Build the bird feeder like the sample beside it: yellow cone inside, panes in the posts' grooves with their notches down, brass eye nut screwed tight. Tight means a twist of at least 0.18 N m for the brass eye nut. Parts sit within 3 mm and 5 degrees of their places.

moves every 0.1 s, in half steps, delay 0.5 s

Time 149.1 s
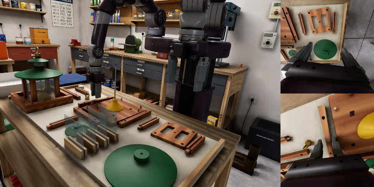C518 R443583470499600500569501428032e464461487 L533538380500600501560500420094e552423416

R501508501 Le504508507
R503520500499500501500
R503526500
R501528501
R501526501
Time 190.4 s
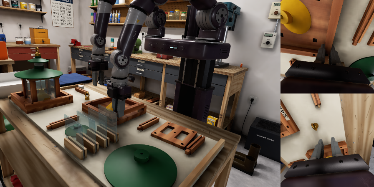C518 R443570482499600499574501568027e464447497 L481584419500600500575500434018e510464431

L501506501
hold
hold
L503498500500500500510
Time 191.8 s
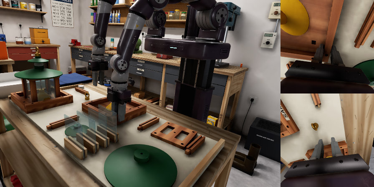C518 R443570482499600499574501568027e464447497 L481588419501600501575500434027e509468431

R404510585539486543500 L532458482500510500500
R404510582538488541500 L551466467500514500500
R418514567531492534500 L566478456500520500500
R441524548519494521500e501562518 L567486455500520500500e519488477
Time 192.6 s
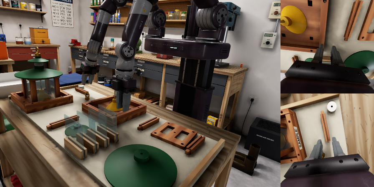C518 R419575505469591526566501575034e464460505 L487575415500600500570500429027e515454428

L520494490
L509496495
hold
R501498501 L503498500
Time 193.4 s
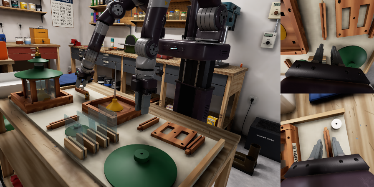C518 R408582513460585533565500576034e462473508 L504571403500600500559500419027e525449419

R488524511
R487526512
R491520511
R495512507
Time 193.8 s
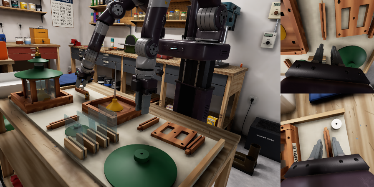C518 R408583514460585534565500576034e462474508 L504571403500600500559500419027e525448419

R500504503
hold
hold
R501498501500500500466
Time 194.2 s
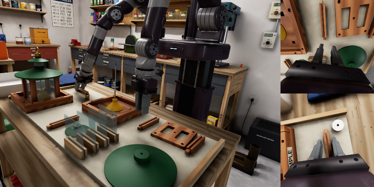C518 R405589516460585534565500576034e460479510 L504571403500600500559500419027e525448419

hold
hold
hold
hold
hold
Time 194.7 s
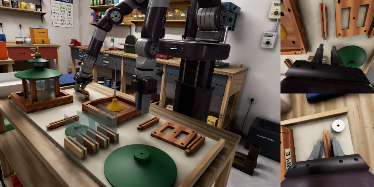C518 R405590516460585534565500576032e460480510 L504571403500600500559500419027e525448419

R503486500 L497486506501500501500
R504472499 L495470513503500503511
R514450498500506492500 L488448525504500504500
R530434494499514482500 L480428537510500508500
R553420484493522466500 L469412555515500511500
R576412471485526451500 L459404573521500514500
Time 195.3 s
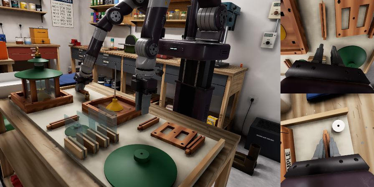C518 R405590516460585534565500576019e460480510 L504571403500600500559500419027e525448419

R588412460468524445500 L451406586523500517500
R588416454453522446500 L445414594526500520500
R579420453442518458500 L440420601530500521500
R569424453440512473500 L439424602530500521500
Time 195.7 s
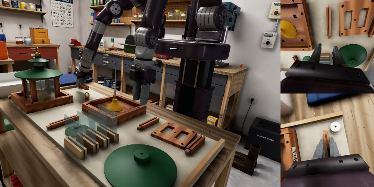C518 R409578515470589535569495572019e458464508 L500558410496600505559507420038e528436426

R557428459448508485500 L437424603530500521500
R550436465461506493500 L440424604530502521500
R541448473476504498500 L439424602527502521500
R532460482489502499500 L439428599525500518500
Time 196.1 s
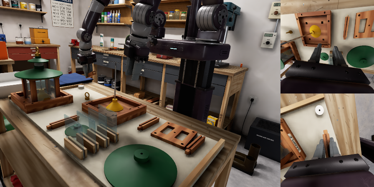C518 R427560506509599512576485563019e458443514 L489539428483596521557527423038e534425436

R522472488494502500500 L440442598522500515500
R513482494 L442460594516500512500
L448488583511500509500
R503496500 L457512569507500505500
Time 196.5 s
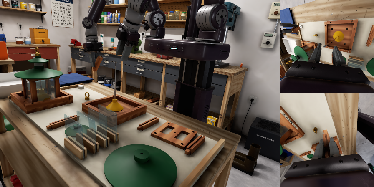C518 R439545498517596479579499561019e466431521 L475523451470586540552550431038e536421445

L468526548
L480530532
L489524521
L494514511
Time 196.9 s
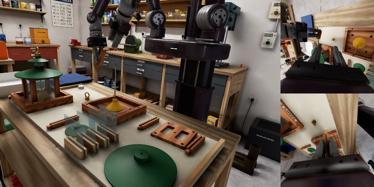C518 R442540496517595475580501560019e469428521 L462513471462578550546563438038e533421452

hold
hold
hold
L503500500
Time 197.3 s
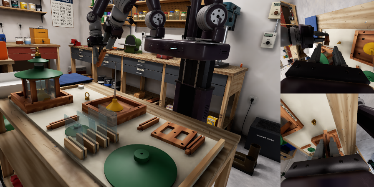C518 R442540496517595475580501560019e469428521 L455519481462576552546565439038e527426455

hold
hold
hold
hold
hold
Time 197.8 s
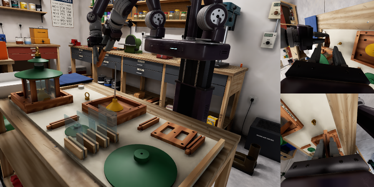C518 R442540496517595475580501560019e469428521 L455520482461576552546565439038e527427455

R504498499 L504498499
hold
L504498499
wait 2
L498506504
L492516512
L486528521
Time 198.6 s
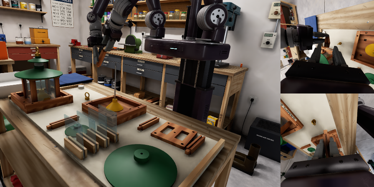C518 R442540496517595475580501560019e469428521 L455520482461576552546565439038e527427455

L485534525
L486530521
L489520515
R504496499 L497510508
hold
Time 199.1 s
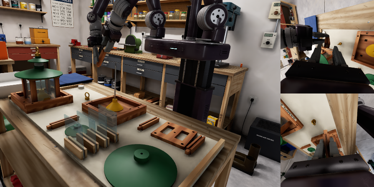C518 R442540496517595475580501560019e469428521 L453523484461576552546565439038e524430456

hold
L504498499499500501462
hold
hold
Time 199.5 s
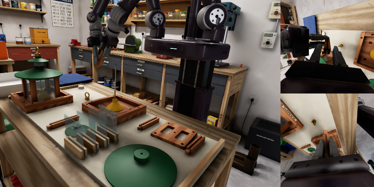C518 R442540496517595475580501560019e469427521 L450529488461576552546565439038e520434458

L503498500
hold
hold
R501498499500500500517
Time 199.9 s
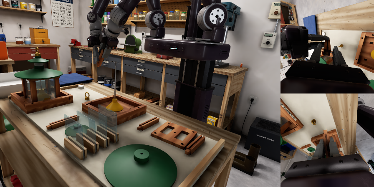C518 R443540496517595475580501560019e469427521 L450529488461576551545565439020e521434458

hold
R503498500
hold
R503492500
R501484504
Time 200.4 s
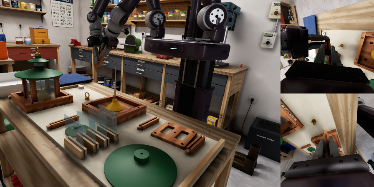C518 R442540496517595475580501560023e469428521 L450529488461576552545565439019e521434458

R498470507 L503500492
R494452511 L507506480499498499500
R495446513 L508516455493498493500
R497454511 L505528425488496487500
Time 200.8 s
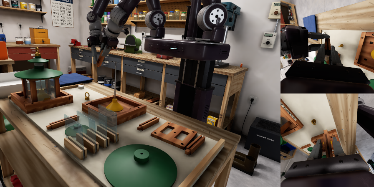C518 R442540496517595475580501560036e470427521 L450529488461576551545565439019e521434458

R497466508 L499536398481492479500
R497478503 L493542377472488472500
R499488501 L505546366465486464500
L529546365461484463500
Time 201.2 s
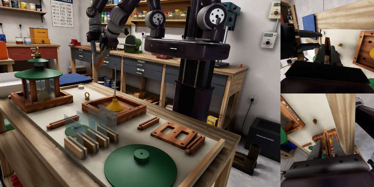C518 R441531499517595475580502560036e473422524 L451531483462578550547562438019e520435456

L556544378460484469500
L581540396463486471500
L589538419470490476500
L581538437478492485500
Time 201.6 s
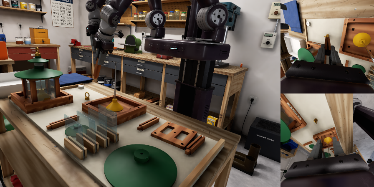C518 R440526500517595475580501560036e475420525 L450541458477592532562539432019e512438448

L563540456486494491500
L538542473493498495500
L520538487
R503498500 L509526495
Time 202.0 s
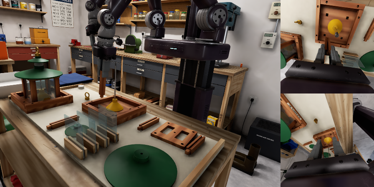C518 R440526500517595475580501560036e475420525 L465550435496600506574508433019e512439443

L506514500
hold
hold
hold
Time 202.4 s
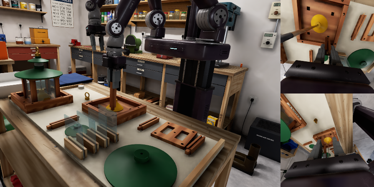C518 R440526500517595475580501560036e475420525 L473558429500600500576500435019e512442440

hold
hold
hold
hold
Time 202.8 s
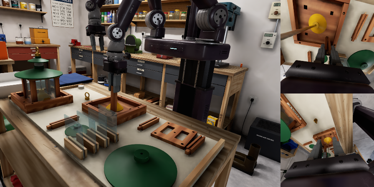C518 R440526500517595475580501560036e475420525 L474561428500600500576500434019e511444439

L503500500
L500506500499500499500
L500510500
L500510500
L503508500
L503508500500500500500
L503510500
L503510500
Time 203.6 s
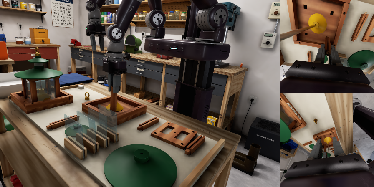C518 R440526500517595475580501560036e475420525 L474562428500600499576499435019e510445439

L503508500
L503506500
L503504500
hold
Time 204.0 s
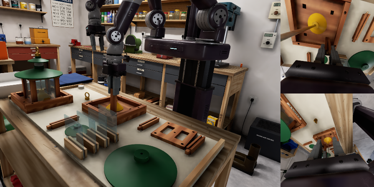C518 R440526500517595475580501560036e475420525 L474565428501600499576499435019e509448439

hold
L501500499500500500510
L501500499500500500509
hold
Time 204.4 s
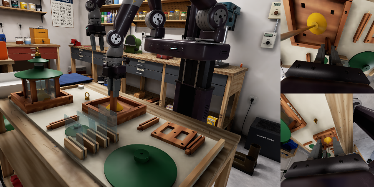C518 R440526500517595475580501560036e475420525 L474566428501600499576499435019e509449439

L503498500
hold
hold
L503486500
L503474500
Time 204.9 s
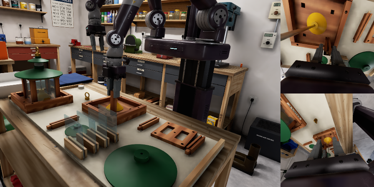C518 R440526500517595475580501560036e475420525 L474567428501600499576499435028e508449439

L503462500
L500454497
L494458487499500501500
L486470475494500505506
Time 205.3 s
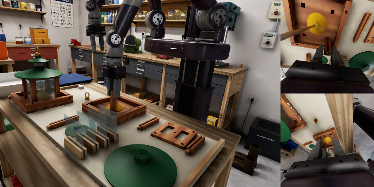C518 R440526500517595475580501560036e475420525 L474566428501600499576499435028e509448439

L470494452490498509500
L453516434482498513500
L442536431477498519500
L433546439474498521500
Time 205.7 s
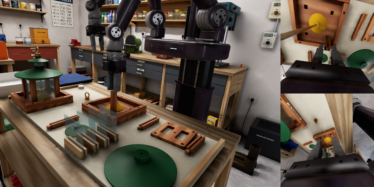C518 R440526500517595475580501560036e475420525 L473558428500600499576499435028e512442439

L422548465471498524500
L414546492470496527500
L414544516473496524500
L417542527476498522500
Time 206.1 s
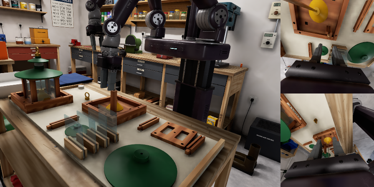C518 R440526500517595475580501560036e475420525 L467557419494599492576499435034e511445437

L428542525482500516500
L444542516488500511500
L462540503
L476536495498502504500
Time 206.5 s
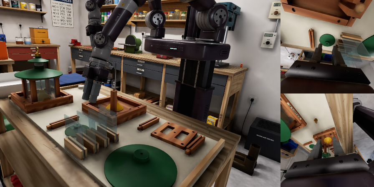C518 R440526500517595475580501560036e475420525 L447569411477593470578499438034e504465441

L489526491
L496514493
L500506497
hold
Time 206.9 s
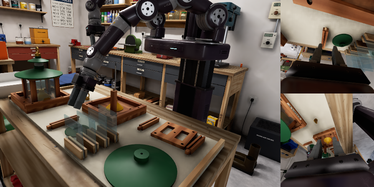C518 R440526500517595475580501560036e475420525 L433579415469586459579499438034e501483447

hold
hold
hold
L499506496
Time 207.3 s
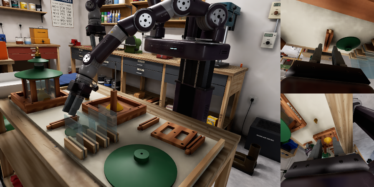C518 R440526500517595475580501560036e475420525 L430584414468586459578500438034e500488446

L495516491
L494524487
L489526485
L492522488
L499512493
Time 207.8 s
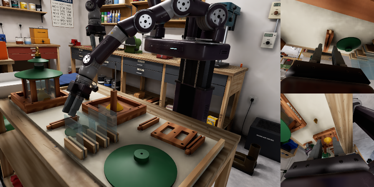C518 R440526500517595475580501560036e475420525 L430584414468586459578500438034e500490446

L502504496500500503500
L501498499
hold
L503496500500500500466
